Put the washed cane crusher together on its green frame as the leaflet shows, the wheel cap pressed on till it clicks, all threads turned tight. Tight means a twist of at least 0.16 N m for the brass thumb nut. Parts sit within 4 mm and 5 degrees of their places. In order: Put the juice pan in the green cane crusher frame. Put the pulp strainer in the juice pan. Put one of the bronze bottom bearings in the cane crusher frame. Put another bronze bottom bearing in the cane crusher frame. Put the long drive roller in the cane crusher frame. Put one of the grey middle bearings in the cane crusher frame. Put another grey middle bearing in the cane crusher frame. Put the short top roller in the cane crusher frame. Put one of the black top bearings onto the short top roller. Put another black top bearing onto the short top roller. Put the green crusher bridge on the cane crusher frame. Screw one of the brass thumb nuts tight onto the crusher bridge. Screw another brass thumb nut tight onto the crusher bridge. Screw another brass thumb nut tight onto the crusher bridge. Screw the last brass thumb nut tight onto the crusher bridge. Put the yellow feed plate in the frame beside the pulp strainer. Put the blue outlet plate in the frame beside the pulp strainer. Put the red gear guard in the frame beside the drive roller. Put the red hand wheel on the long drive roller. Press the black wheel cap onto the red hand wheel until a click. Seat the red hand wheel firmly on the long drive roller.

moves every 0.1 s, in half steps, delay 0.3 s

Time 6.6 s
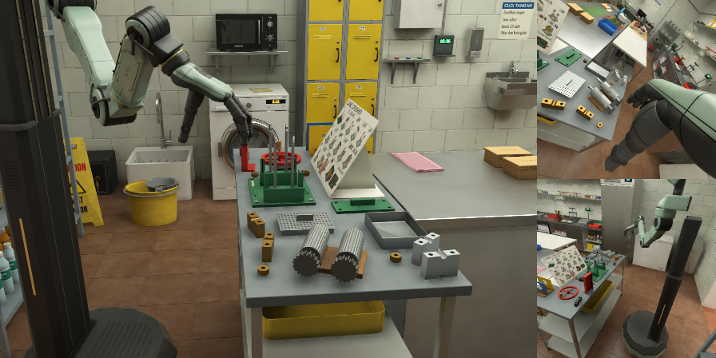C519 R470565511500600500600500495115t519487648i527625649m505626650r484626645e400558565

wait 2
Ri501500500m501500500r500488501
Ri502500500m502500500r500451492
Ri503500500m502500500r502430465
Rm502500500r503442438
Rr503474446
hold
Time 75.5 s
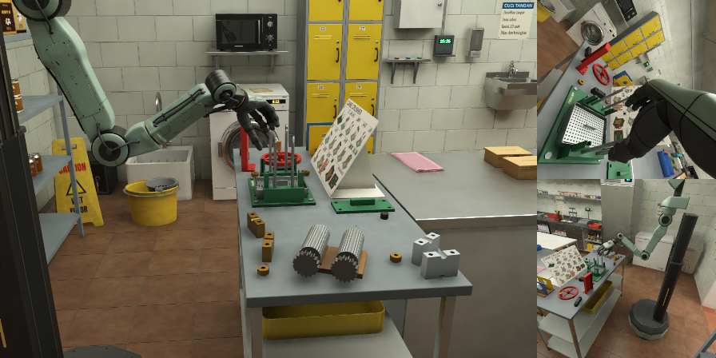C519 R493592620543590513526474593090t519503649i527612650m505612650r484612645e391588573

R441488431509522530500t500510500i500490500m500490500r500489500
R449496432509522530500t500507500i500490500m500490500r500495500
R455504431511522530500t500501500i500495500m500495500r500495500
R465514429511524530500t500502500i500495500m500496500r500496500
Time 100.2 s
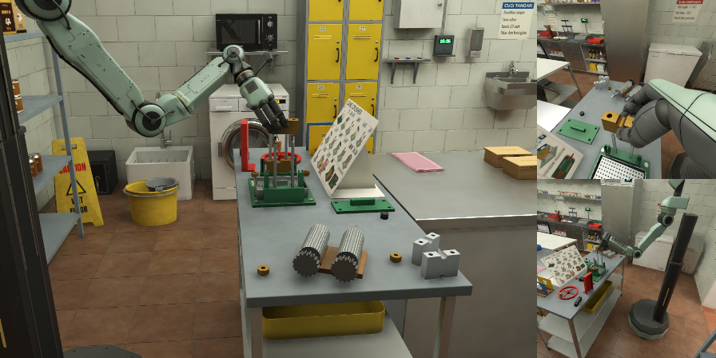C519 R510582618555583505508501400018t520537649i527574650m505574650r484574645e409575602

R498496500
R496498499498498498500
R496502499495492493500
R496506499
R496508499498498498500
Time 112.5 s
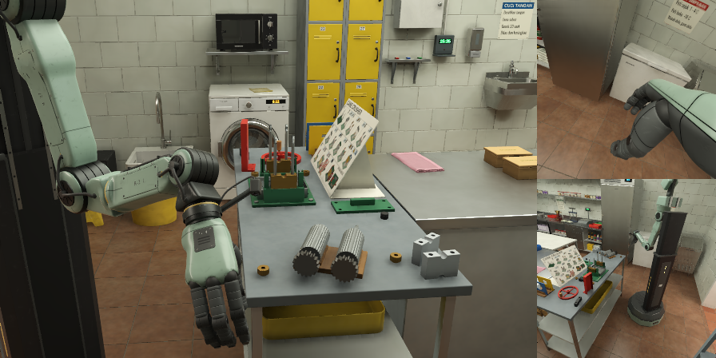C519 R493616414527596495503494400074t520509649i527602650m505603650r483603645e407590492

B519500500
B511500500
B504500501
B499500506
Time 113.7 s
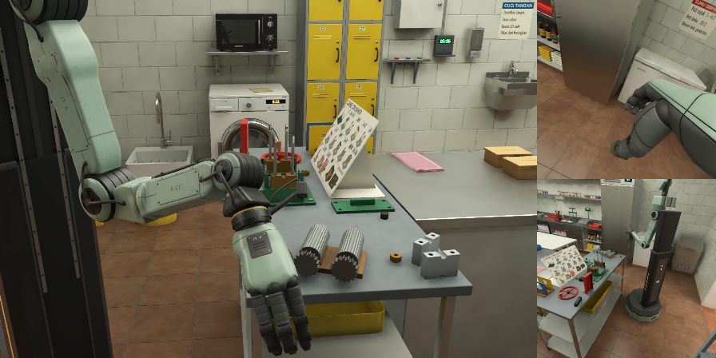C519 R513616418527596498513494401074t520509649i527602650m505603650r483603645e418590490

B490500562
B490500565
R501500502 B489500567
B489500567
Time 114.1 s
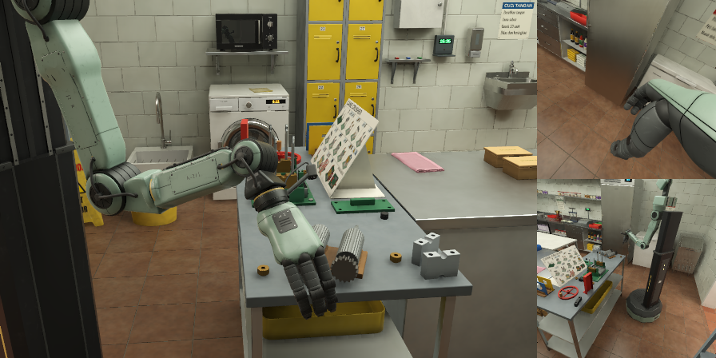C519 R524616444527596502530494405074t520509649i527602650m505603650r483603645e418590499

B489500568
B489500567
B489500565
B490500562
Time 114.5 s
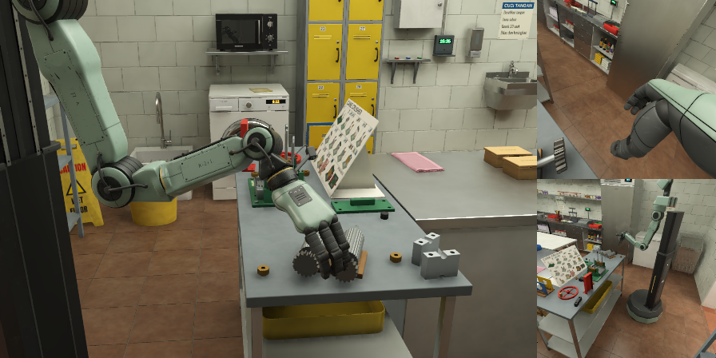C519 R531616474526596507546494411074t520509649i527602650m505603650r483603645e417590507

B491500558
R500500498 B492500554
B492500548
B493500542
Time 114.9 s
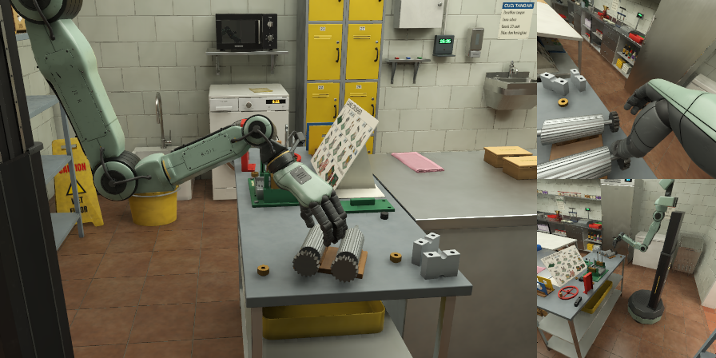C519 R531616507524596512562494422074t520509649i527602650m505603650r483603645e413590517

B494500536
R500500498 B495500528
B496500520
B498500512
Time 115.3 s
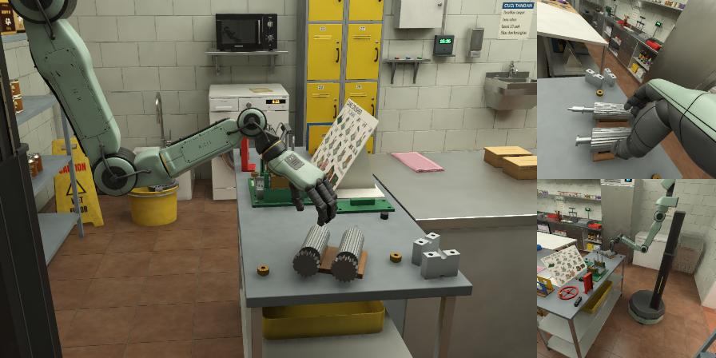C519 R528616531522596515573494432074t520509649i527602650m505603650r483603645e409590524

R501500496
hold
hold
hold
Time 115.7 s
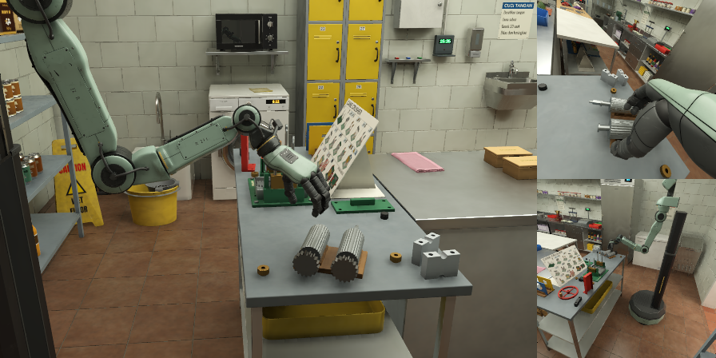C519 R525616542521596517578494437074t520509649i527602650m505603650r483603645e407590527

hold
hold
R512500488499496504500
R527502477497492506500
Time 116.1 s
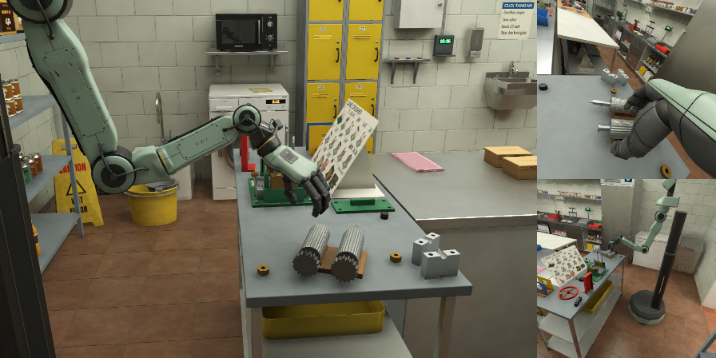C519 R525616542521596517578494437074t520509649i527602650m505603650r483603645e407590527

R537502466496488509500
R544504462493482515500
R551502455492476519500
R554502451492474521500
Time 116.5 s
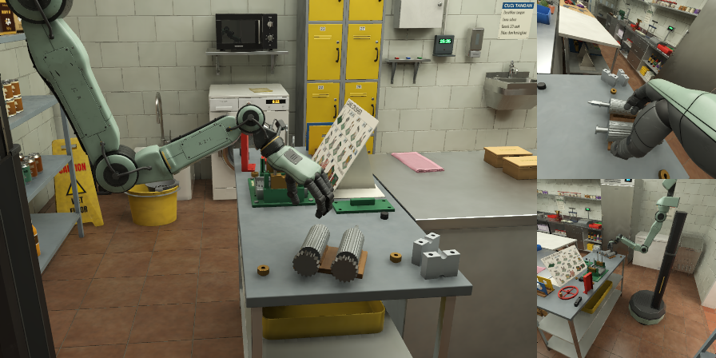C519 R529617538518597516580495441074t520509649i527602650m505603650r483603645e413588526

R556504450492474521500
R558504452492474521500
R554504453492476519500
R547508456495480515500
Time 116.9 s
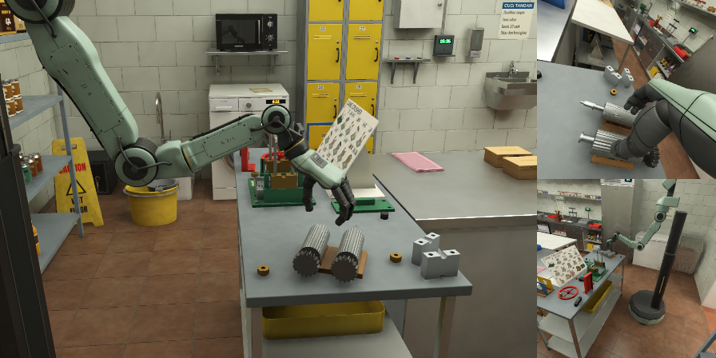C519 R539618528500599512590505456074t520509649i527602650m505603650r483603645e430581523

R535518466496488509500
R525524476497494504500
R512522490
R505516497
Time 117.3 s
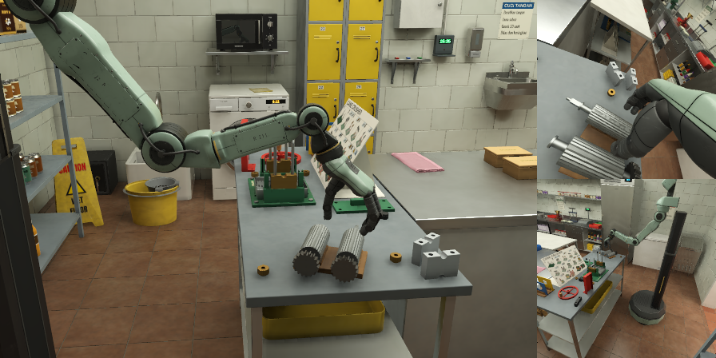C519 R549619519485599507594516470074t520509649i527602650m505603650r483603645e443573520

R500510500
hold
hold
R498524510
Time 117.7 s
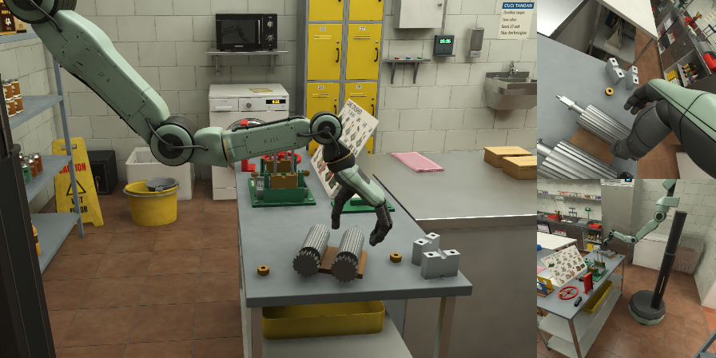C519 R552624515483598506595518473074t520509649i527602650m505603650r483603645e447569518

R496550520
R493562517500500502500
R492558511
R493542505
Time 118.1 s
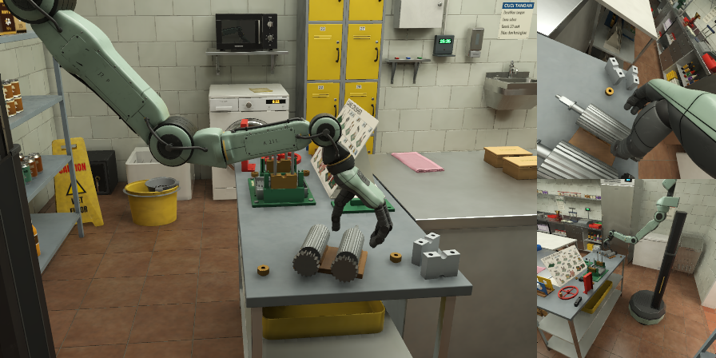C519 R552626516483598506595517473074t520509649i527602650m505603650r483603645e446570519

R494524501
R498508500
hold
hold
